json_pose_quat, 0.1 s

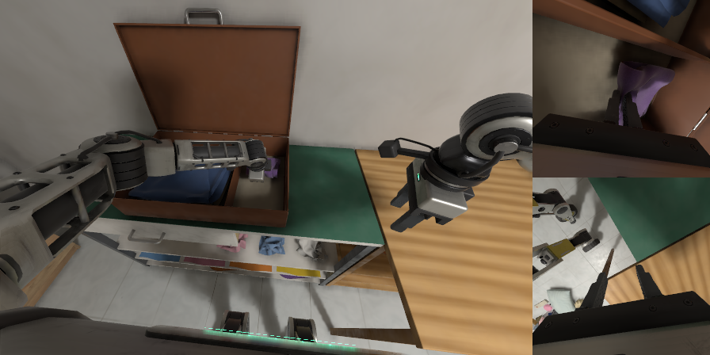R 320 -251 219, 0 0 -100, 94 -33 0, 51. L 573 71 37, 47 0 -88, 88 0 47, 8. Base. Head 5 50. Camera 117 7 550, 64 6 -77, 9 -100 0
{"right": {"position": [0.320, -0.251, 0.219], "rotation": [0.002, 0.815, 0.580, 0.000], "gripper": 0.051}, "left": {"position": [0.573, 0.071, 0.037], "rotation": [0.173, 0.685, 0.687, 0.170], "gripper": 0.008}, "base": [0.000, 0.000, 0.000], "head": [0.087, 0.872]}

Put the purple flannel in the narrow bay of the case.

{"left": {"position": [0.572, 0.071, 0.037], "rotation": [0.167, 0.686, 0.687, 0.170], "gripper": 0.018}, "head": [0.086, 0.873]}
